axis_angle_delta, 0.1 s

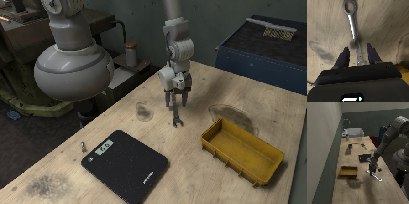R 405 -259 33, 0 0 -100, 99 -14 0, 52. Camera 238 -812 528, 11 75 -65, 99 -15 -1

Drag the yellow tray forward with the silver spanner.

position: -0.1 0.0 -1.8; rotation: -0.33 -0.90 0.30 0.1
